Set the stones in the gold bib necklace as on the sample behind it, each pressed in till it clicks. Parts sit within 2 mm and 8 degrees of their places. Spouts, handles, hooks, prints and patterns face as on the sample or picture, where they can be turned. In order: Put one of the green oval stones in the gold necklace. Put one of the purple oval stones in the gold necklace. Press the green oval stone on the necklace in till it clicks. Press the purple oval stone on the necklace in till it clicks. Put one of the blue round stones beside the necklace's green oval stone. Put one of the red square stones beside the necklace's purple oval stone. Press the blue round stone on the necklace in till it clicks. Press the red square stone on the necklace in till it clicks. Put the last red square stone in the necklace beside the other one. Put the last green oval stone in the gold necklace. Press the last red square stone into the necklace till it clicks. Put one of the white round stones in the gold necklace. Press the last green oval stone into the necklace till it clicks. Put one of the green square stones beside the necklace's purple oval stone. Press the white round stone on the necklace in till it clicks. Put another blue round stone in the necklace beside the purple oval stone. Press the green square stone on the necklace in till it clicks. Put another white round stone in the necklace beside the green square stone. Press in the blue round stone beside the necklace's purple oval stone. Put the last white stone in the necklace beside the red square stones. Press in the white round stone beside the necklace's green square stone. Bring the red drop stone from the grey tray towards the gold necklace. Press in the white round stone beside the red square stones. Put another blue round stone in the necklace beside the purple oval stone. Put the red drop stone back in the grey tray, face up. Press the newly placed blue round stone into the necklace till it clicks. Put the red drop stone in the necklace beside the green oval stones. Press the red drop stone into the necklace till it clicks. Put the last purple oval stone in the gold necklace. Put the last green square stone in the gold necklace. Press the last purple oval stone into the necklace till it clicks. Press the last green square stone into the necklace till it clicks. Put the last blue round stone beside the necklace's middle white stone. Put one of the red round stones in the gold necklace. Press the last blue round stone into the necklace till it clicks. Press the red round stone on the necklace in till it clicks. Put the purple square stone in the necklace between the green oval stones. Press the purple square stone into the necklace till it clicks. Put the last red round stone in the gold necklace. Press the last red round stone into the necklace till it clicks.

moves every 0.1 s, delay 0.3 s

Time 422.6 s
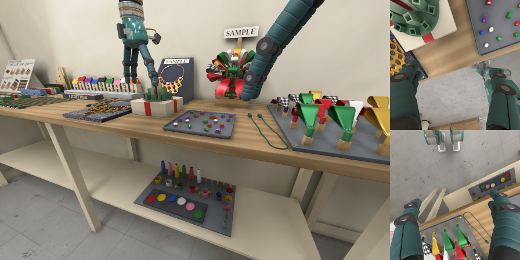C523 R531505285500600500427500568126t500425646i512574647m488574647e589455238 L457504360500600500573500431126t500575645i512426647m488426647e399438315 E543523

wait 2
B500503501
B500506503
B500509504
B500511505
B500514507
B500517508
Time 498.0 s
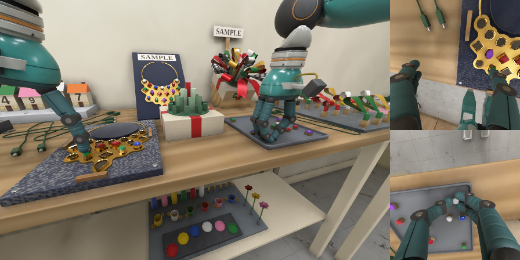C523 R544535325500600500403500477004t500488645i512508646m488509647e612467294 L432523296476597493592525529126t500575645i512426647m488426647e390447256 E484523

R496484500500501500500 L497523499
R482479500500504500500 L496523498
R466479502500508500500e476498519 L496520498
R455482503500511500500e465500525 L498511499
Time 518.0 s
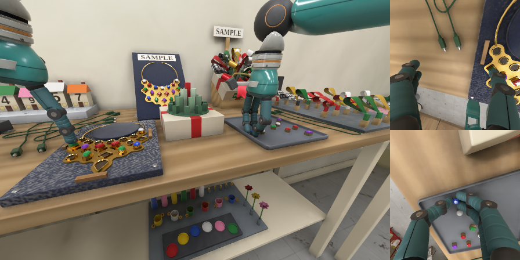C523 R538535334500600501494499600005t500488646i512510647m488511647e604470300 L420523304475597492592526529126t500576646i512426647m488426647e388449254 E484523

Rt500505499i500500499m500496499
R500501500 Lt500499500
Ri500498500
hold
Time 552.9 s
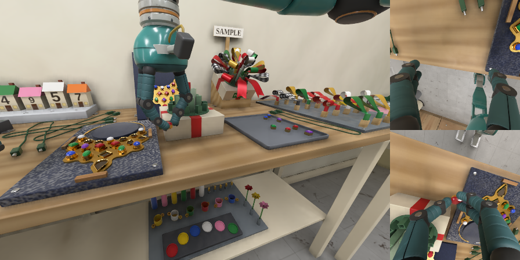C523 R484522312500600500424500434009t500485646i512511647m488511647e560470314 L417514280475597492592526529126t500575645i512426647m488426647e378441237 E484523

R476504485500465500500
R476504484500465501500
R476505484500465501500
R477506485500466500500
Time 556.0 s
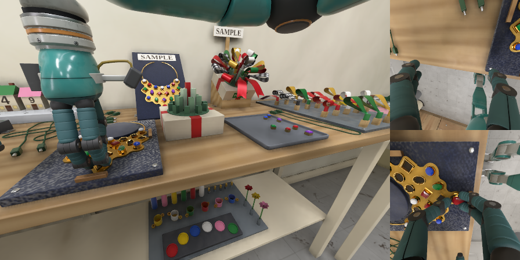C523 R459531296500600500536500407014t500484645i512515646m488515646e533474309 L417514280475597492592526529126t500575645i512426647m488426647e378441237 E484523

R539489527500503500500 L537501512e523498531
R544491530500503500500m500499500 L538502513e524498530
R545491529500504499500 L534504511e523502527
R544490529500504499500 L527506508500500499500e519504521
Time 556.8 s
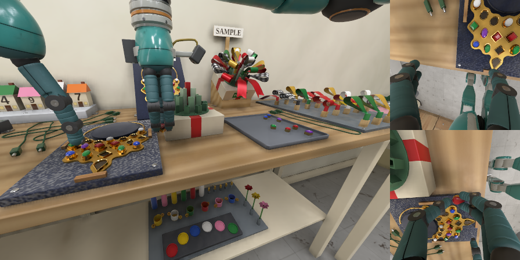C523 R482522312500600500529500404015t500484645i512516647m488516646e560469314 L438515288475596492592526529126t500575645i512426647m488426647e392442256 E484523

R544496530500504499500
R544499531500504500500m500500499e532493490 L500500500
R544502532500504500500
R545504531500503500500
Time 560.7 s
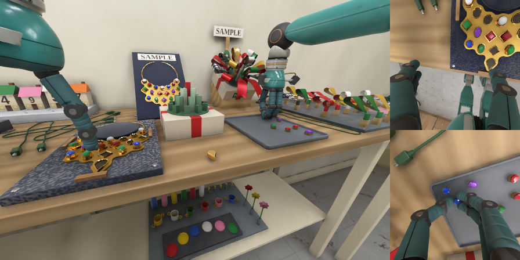C523 R562535369500600500506500400005t500488646i512510647m488511647e598471304 L442518289475597492592526529126t500575645i512426647m488426647e394443258 E484523

Rt500504499i500499499
R500500500 L499499500
R500493499 L496494501
R497484497 L490489503
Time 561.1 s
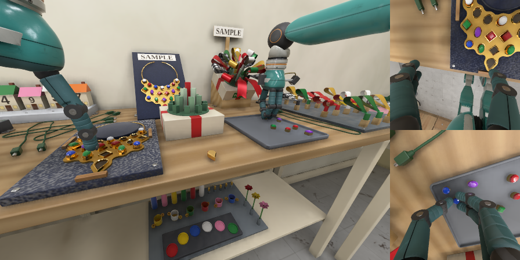C523 R562535369500600500506500400004t500488646i512509647m488510647e598471304 L442518289475597492592526529126t500575645i512426647m488426647e394443258 E484523

R485477490500502500500 L476490508
R473477480500503500500 L462494511
R464481473500503500500e502489499 L454498513
R460486470500504500500 L452499513
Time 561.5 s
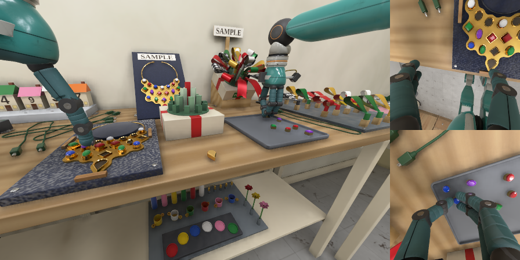C523 R561532368500600500506500400004t500489646i512509647m488510647e598470303 L440515289475597492592526529126t500575645i512426647m488426647e392442256 E484523

R459489469500504500500 L454500513500500501500
R458490469499504501500 L457500513
R458491470499504501500 L463500511e492501489
R457492471499504500500 L470500508e494500491
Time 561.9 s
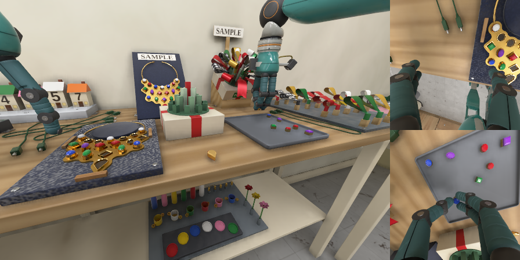C523 R547523358501600500501500400004t500489646i512509647m488510647e599465303 L422514295476597492592525529126t500575645i512426647m488426647e384442248 E484523

R457493471499504500500 L480500506e497499495
R457494472499505500500 L488501504
R456495473500505500500
R454496474500504500500 L499500500
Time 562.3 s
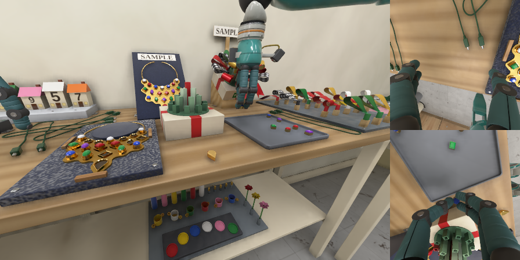C523 R529519344500600500495500400004t500489646i512509647m488510647e593465306 L405514299476597492592526529126t500575645i512426647m488426647e380444242 E484523

R453498476500504501500e464499510
R452499479499504501500
R451501482499504500500
R450504483500504500500
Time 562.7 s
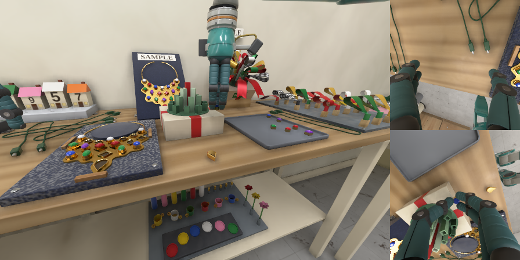C523 R510517332501600500488500401004t500489646i512509647m488510647e581466311 L402514300475597492592526529126t500575645i512426647m488426647e380444242 E484523

R450504486500504501500
R450506488500504501500
R449508490500504500500
R449509491500503500500
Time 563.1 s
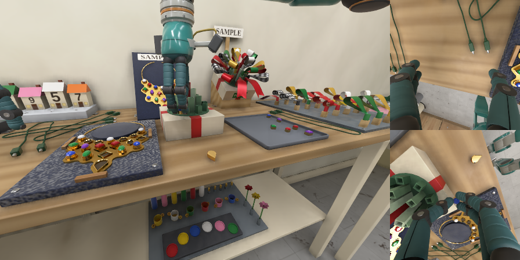C523 R491517324500600500483500401004t500489646i512509647m488510647e562467314 L402514300475597492592526529126t500575645i512426647m488426647e380444242 E484523

R451510492500503501500e452500489
R454511493501503501500
R461511494501503500500
R470512495500503500500
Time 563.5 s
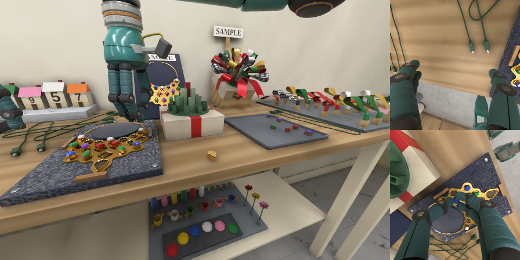C523 R466521319500600499477499403004t500489646i512509647m488510647e540469312 L402514300475597492592526529126t500575645i512426647m488426647e380444242 E484523

R482510498
R491508499
R497505500
R499502500
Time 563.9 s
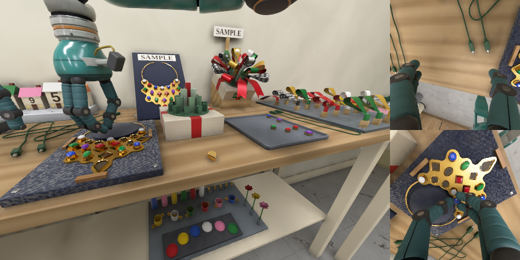C523 R450525316501600500473500404004t500489646i512509647m488510647e523470305 L402514300475597492592526529126t500575645i512426647m488426647e380444242 E484523

hold
hold
hold
R501503500
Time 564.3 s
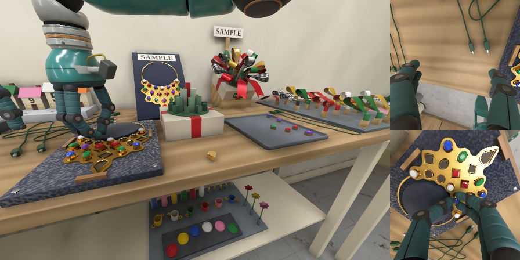C523 R446528316500600500472500404004t500489646i512509647m488510647e520471304 L402514300475597492592526529126t500575645i512426647m488426647e380444242 E484523

R501506499
R500507500
R500505500
R500504500
hold
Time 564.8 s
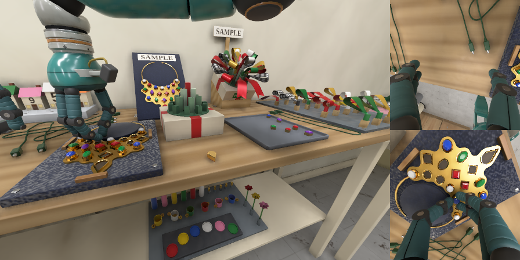C523 R446530315500600500472500404004t500489646i512509647m488510647e520472304 L402514300475597492592526529126t500575645i512426647m488426647e380444242 E484523

R500501500
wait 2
Rt500502500i500499500m500499500
Rt500501500i500501500m500500501
Rt500499500i500502500m500502500
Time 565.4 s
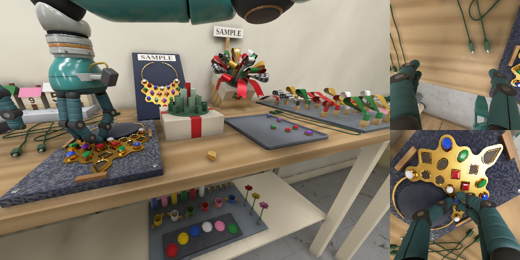C523 R446531315500600500472500404003t500489646i512509647m488510647e520473304 L402514300475597492592526529126t500575645i512426647m488426647e380444242 E484523

Rt500497499i500503500m500503500
Rt500496499i500504500m500505500
Rt500496500i500504500m500505500
hold
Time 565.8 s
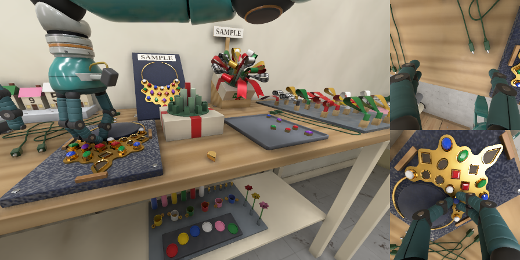C523 R446531315500600500472500404005t500488646i512510647m488510647e520473304 L402514300475597492592526529126t500575645i512426647m488426647e380444242 E484523

Rt500496501
R501496500500501500500
R503489500500502500500t500496501
R514487499500505500500t500499500
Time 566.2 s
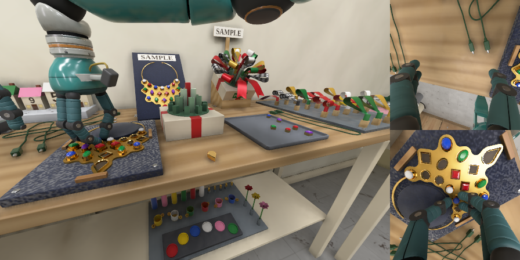C523 R446531315500600500472500404011t500486645i512514647m488514647e520473304 L402514300475597492592526529126t500575645i512426647m488426647e380444242 E484523

R531491496500511500500t500501500
R544496493500516500500e546500518
R550499493500520500500e550500516
R551500493500522500500t500501500
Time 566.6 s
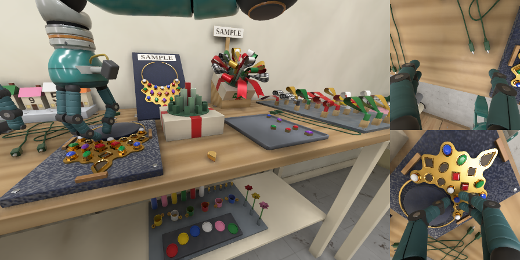C523 R449528315500600500468500405015t500482646i512514647m488515647e523471306 L402514300475597492592526529126t500575645i512426647m488426647e380444242 E484523

R551500492499523499500m500499500
R551500492499524499500
R550500493499524500500
R550501493499524500500
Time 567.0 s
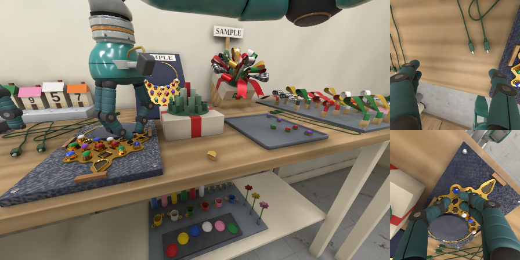C523 R470526312499600501443500418014t500484646i512514647m488515647e545472312 L402514300475597492592526529126t500575645i512426647m488426647e380444242 E484523

R548502493499523499500
R542504494500521499500
R534507495500519500500e534498493
R524509496499516500500
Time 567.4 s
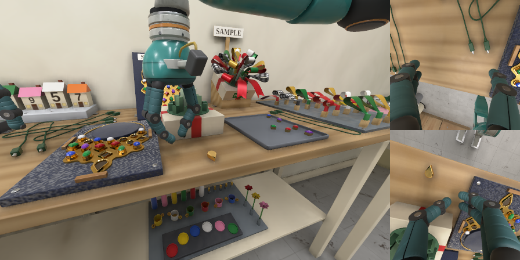C523 R492527309499600500418500443013t500484646i512514647m488514647e567473313 L402514300475597492592526529126t500575645i512426647m488426647e380444242 E484523

R513509498499513499500
R504506500500508499500
R501504500
R500502500500501500500
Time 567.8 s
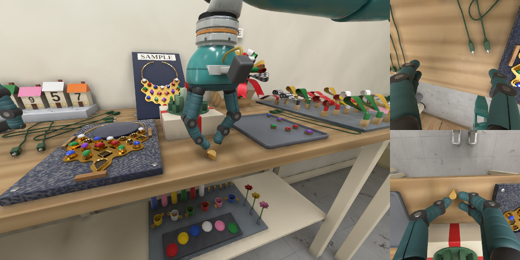C523 R507529307500600500405500469013t500484646i512514647m488514647e582472310 L402514300475597492592526529126t500575645i512426647m488426647e380444242 E484523

hold
hold
hold
R500501501t500493500i500508500m500508500
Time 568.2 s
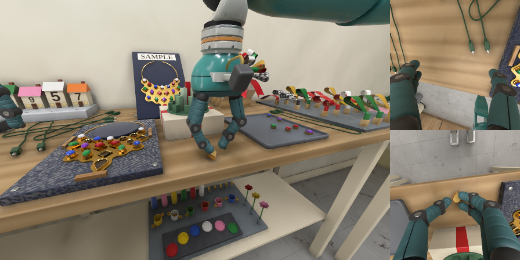C523 R508531307500600500403500477013t500484646i512514647m488514647e583473310 L402514300475597492592526529126t500575645i512426647m488426647e380443242 E484523

R500503501t500492500i500509500m500509500
R500506501
R500508501
R500509500
R500509500
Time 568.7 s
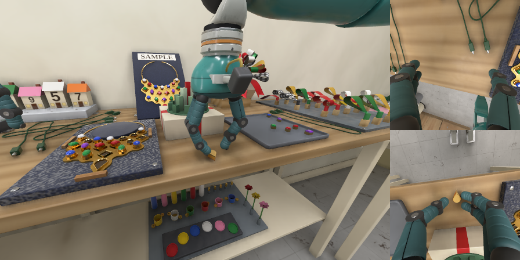C523 R508531307500600500403500477023t500479646i512519647m488519647e583474310 L402514300475597492592526529126t500575645i512426647m488426647e380443242 E484523

R500507500
R499504500
R499503500
Rt500500499
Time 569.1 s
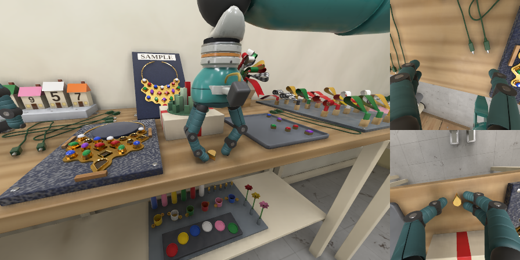C523 R508535307500600500403500477030t500476646i512523647m488523647e583476310 L402514300475597492592526529126t500575645i512426647m488426647e380443242 E484523

hold
R500502500
Rt500504500i500496500m500496500
hold
R501500499t500504500i500496500m500496500
Rt500504500i500496500m500496500
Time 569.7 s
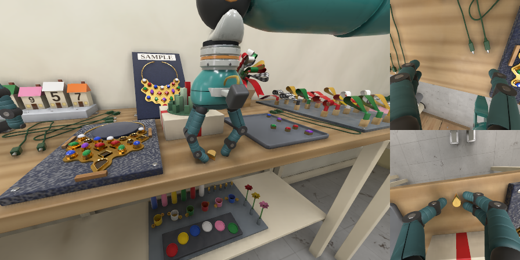C523 R508536307500600500403500477030t500476645i512522646m488522646e583476310 L402514300475597492592526529126t500575645i512426647m488426647e380444242 E484523

Rt500504500i500496500m500496500
Rt500504500i500496500m500496500
Rt500504500i500496500m500496500
Rt500504500i500496500m500496500
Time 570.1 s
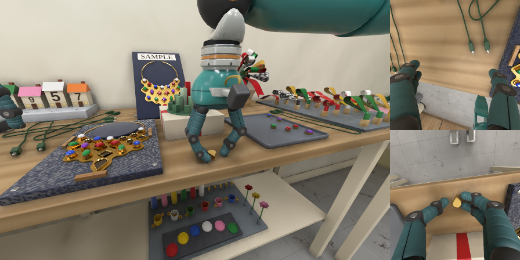C523 R508536307500600500403500477022t500480645i512518646m488518646e583476310 L402514300475597492592526529126t500575645i512426647m488426647e380443242 E484523

Rt500504500i500496500m500496500
Rt500499500i500496500m500501500
Rt500499500i500496500m500501500
Ri500495500
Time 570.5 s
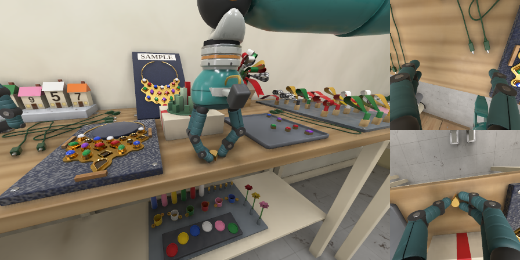C523 R508536307500600500403500477013t500484645i512514646m488514647e583476310 L402513300475597492592526529126t500575645i512426647m488426647e380443242 E484523

Rt500504499i500500499m500497499
hold
hold
R500493501500499500500
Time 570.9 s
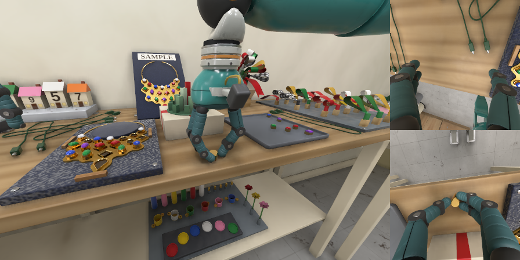C523 R508536307500600500403500477012t500484645i512511647m488515647e583476310 L402514300475597492592526529126t500575645i512426647m488426647e380443242 E484523

R502485502500498500500i500498500
R513480509500494500500
R527481516500490500500
R537488523500487500500
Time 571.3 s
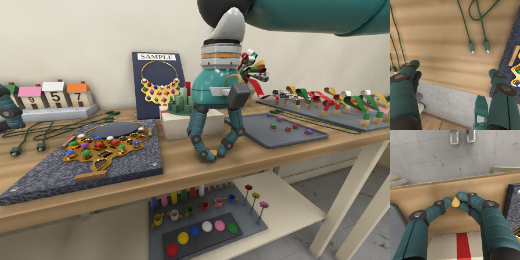C523 R508535307500600500403500476011t500485645i512512646m488514647e583475310 L402514300475597492592526529126t500575645i512426647m488426647e380443242 E484523

R541496526500485500500
R542500527500484500500
R542501527500484500500
R541502525500485499500e526489482
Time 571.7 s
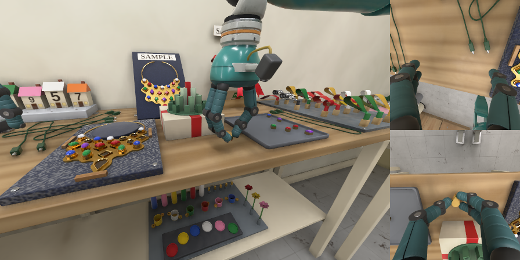C523 R518527313500600500407500463011t500485645i512511646m488514647e593470306 L402514300475597492592526529126t500575645i512426647m488426647e380443242 E484523

R537505523500486499500
R529510519501487500500
R521515513501490500500
R511513507500494499500
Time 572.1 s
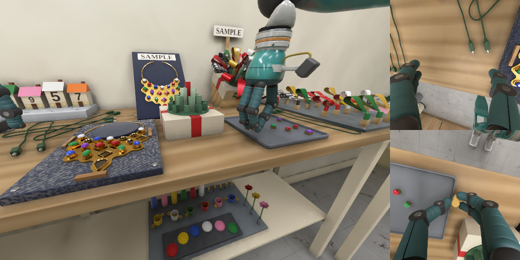C523 R536528325500600500418500443011t500485645i512511646m488514647e606466298 L402514300475597492592526529126t500575645i512426647m488426647e380444242 E484523

R503510502
R499508500
R499505500
hold
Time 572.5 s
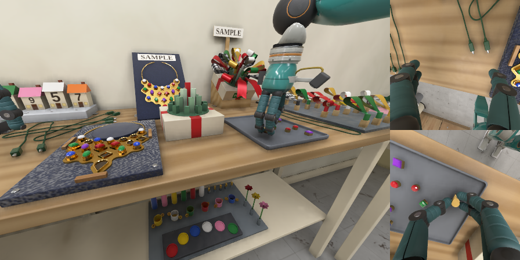C523 R546533331500600500427500431011t500485645i512511646m488514647e611467295 L402514300475597492592526529126t500575645i512426647m488426647e380444242 E484523

hold
R500501500500500501500t500501500i500499500m500499500
Rt500501500i500499500m500500501
Rt500498500i500502500m500502500
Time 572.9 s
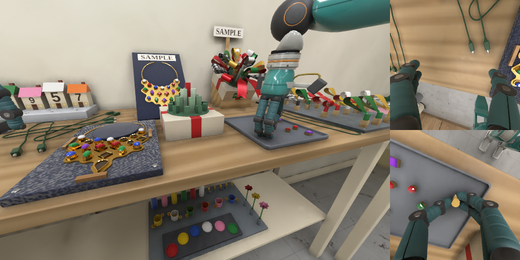C523 R546535331501600500427500431011t500485645i512511646m488514646e610468295 L402514300475597492592526529126t500575645i512426647m488426647e380444242 E484523

Rt500497500i500503500m500503500
Rt500495500i500505500m500505500
hold
Rt500496500i500504500m500504500
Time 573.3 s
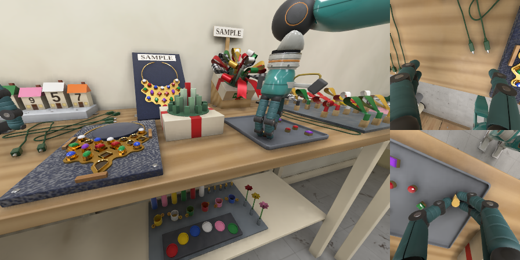C523 R546535331500600500427500431012t500484645i512512647m488515647e611468295 L402514300475597492592526529126t500575645i512426647m488426647e380444242 E484523

Rt500497500i500503500m500504500
R500499500t500497500i500503500
R500495500
R500491500500501500500t500500501i500503500m500500501
R500489500499503501500t500501500i500501500m500498500
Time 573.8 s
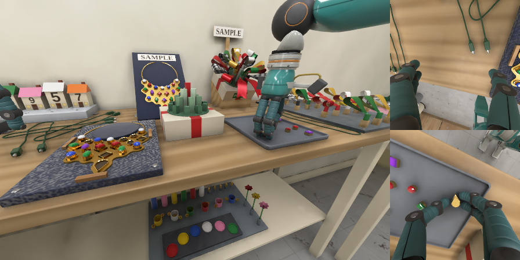C523 R546535331500600500427500431020t500480645i512516646m488519646e611468295 L402514300475597492592526529126t500575645i512426647m488426647e380444242 E484523

R500490501498510503500
R500491502497522505500t500501500
R501494502496530506500
R501498501496533507500
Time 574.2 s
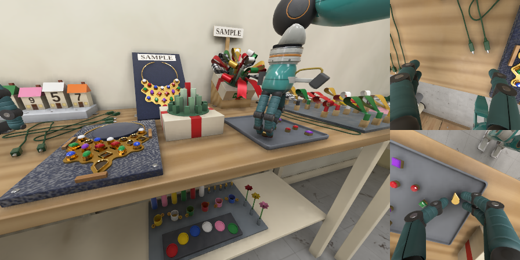C523 R546533331500600500427499432024t500479646i512519646m488521647e611466295 L402514300475597492592526529126t500575645i512426647m488426647e380444242 E484523

R501500500498526506500
R500501499499512503500
R500501500
hold
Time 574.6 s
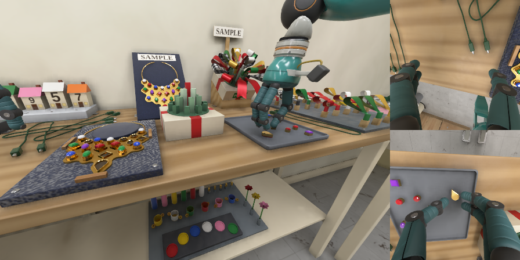C523 R546530332491600496408491461022t500480645i512519646m488519646e614465292 L402514300475597492592526529126t500575645i512426647m488426647e380444242 E484523

hold
R500500500
hold
hold
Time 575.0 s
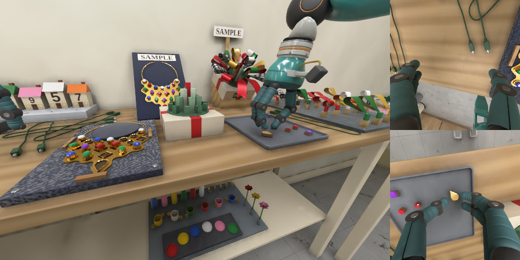C523 R546530332487599497403486478022t500480645i512519646m488519646e615465291 L402514300475597492592526529126t500575645i512426647m488426647e380444242 E484523

R494500497500497500500
R489500494500494500500e495499505
R489501495500492500500
R492502497500492500500
R496503498500495500500
R499504499
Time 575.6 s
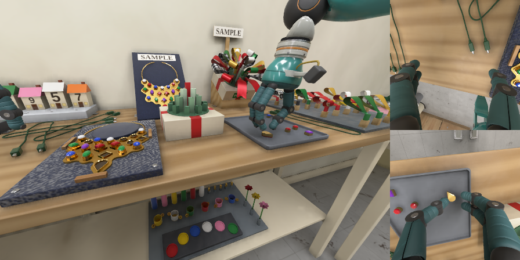C523 R544530331487599496404486475022t500480645i512519646m488519646e614465292 L402514300475597492592526529126t500575645i512426647m488426647e380444242 E484523

R500504500
R501503501
R502502501
R504501501
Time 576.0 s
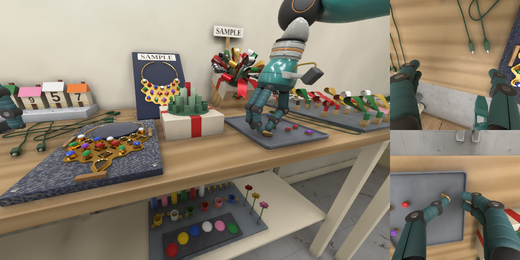C523 R541531329487599495407486466022t500480645i512519646m488519646e612466293 L402514300475597492592526529126t500575645i512426647m488426647e380444242 E484523

R505501501
R505501501
R504500501t500499500
R504499502
